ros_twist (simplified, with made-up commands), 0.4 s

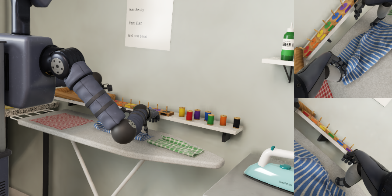R 605 -303 924, 52 10 -85, 83 17 53, 59, tips 15 10 124, 21 85 125, 4 84 125, -12 84 122, -27 86 110. L 515 -86 933, -20 5 -98, -95 22 21, 0, tips 17 -42 123, 21 -58 125, 4 -55 124, -13 -57 122, -27 -59 109. Base. Camera -926 -1122 1403, 86 47 -19, 49 -87 7

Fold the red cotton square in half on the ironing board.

right_twist: {linear: {x: 0.000, y: 0.000, z: 0.000}, angular: {x: 0.00, y: 0.00, z: 0.00}}
right_gripper: {position: 0.060}
right_thumb: {thumb_x: 0.000, thumb_y: 0.000, thumb_z: 0.000}
right_index: {index_x: 0.000, index_y: 0.000, index_z: 0.000}
right_middle: {middle_x: 0.000, middle_y: 0.000, middle_z: 0.000}
right_ring: {ring_x: 0.000, ring_y: 0.000, ring_z: 0.000}
right_little: {little_x: 0.000, little_y: 0.000, little_z: 0.000}
left_twist: {linear: {x: 0.014, y: 0.001, z: 0.000}, angular: {x: 0.00, y: 0.00, z: 0.00}}
left_gripper: {position: 0.020}
left_thumb: {thumb_x: -0.001, thumb_y: 0.014, thumb_z: 0.001}
left_index: {index_x: 0.000, index_y: -0.013, index_z: 0.000}
left_middle: {middle_x: 0.000, middle_y: -0.011, middle_z: 0.001}
left_ring: {ring_x: 0.000, ring_y: -0.014, ring_z: 0.000}
left_little: {little_x: -0.001, little_y: -0.015, little_z: 0.000}
cmd_vel: {linear: {x: 0.000, y: 0.000}, angular: {z: 0.000}}
